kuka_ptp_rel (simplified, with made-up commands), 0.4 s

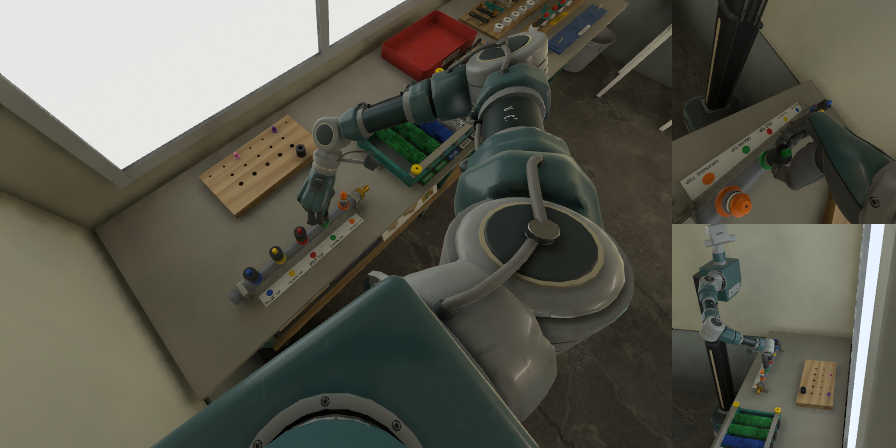R joints 71 57 -109 96 118 -56 -102, 384 -187 107, 0 1 -100, -52 86 0, 23, tips 15 26 124, 24 64 125, 6 65 125, -10 41 57, -22 41 51. Torso joints 905. Base. Head -34 66. Camera 103 -39 753, 33 -23 -91, -57 -82 0

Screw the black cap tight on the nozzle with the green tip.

PTP_REL {A1 1.23, A2 7.70, A3 -5.46, A4 9.40, A5 -6.35, A6 23.94, A7 28.55}
GRIP(8.8)
SET_ring({ring_x -0.1, ring_y 1.1, ring_z -1.0})
